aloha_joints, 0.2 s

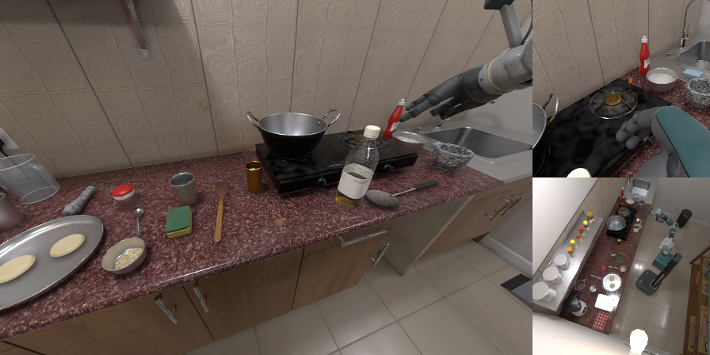R joints 125 69 -89 93 -97 73 -100, 591 -328 1176, 43 51 -75, 76 -64 1, 70, tips 15 5 124, 23 89 125, 6 89 125, -10 40 66, -22 39 60. Torso joints 556. Base. Head 2 35. Camera 141 -1 1295, 82 3 -58, 4 -100 0
[2.184, 1.207, -1.558, 1.628, -1.692, 1.280, -1.747, 0.72, 0.015, 0.005, 0.124, 0.023, 0.089, 0.125, 0.006, 0.089, 0.125, -0.010, 0.040, 0.066, -0.022, 0.039, 0.060, 0.556, 0.000, 0.000, 0.000, 0.040, 0.611]

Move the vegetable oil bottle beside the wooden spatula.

[2.168, 1.204, -1.564, 1.643, -1.706, 1.263, -1.727, 0.73, 0.015, 0.004, 0.124, 0.023, 0.089, 0.125, 0.006, 0.089, 0.125, -0.011, 0.040, 0.066, -0.021, 0.039, 0.060, 0.556, 0.000, 0.000, 0.000, 0.039, 0.611]
